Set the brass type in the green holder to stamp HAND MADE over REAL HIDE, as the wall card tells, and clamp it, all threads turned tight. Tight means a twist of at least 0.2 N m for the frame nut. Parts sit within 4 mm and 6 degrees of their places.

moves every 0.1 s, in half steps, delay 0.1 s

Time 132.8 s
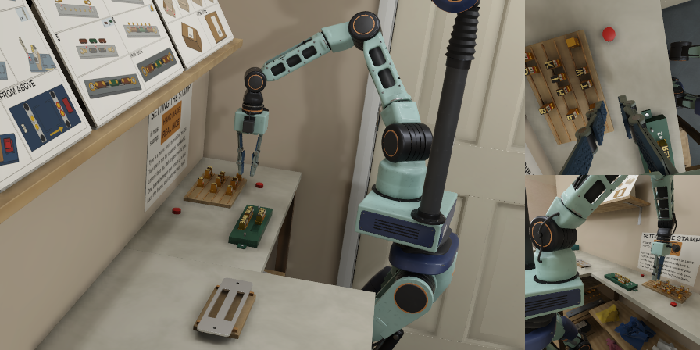C520 R504688775501600499598499481024e581578771

R476516612
R479524583
R486530553
R493524524
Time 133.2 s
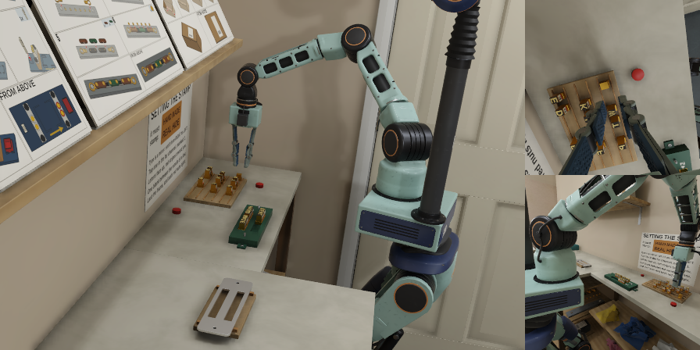C520 R500691795501600499598499481024e578586778

hold
hold
hold
hold
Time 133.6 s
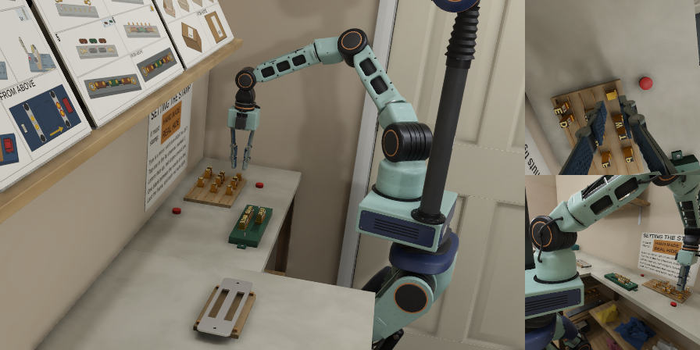C520 R499694798500600500598500481024e577589779

R500512500
R500522500
R500526500
R500522500
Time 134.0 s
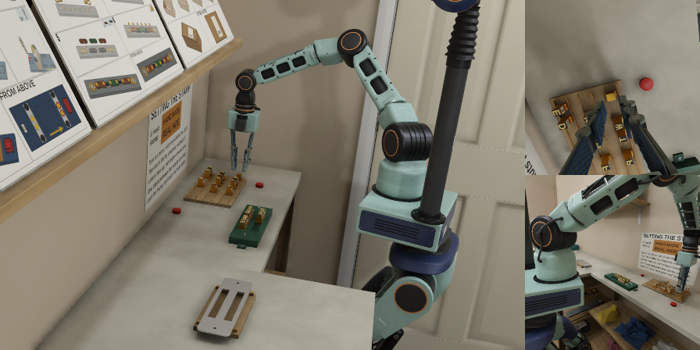C520 R500696798500600500598500481024e576589779

R500520500
R500518500
R500512500
hold
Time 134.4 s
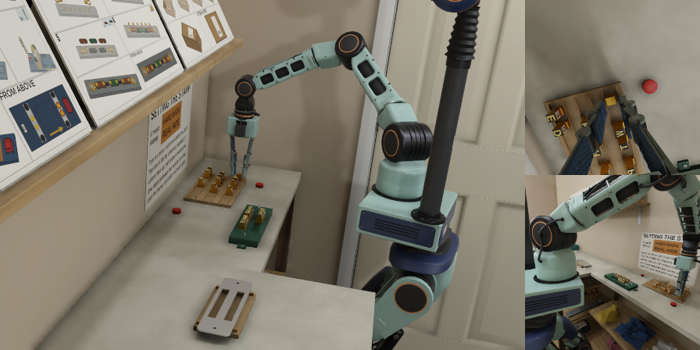C520 R500701798501600500598500481024e575592780

hold
R498500499500500500488
hold
R500500500
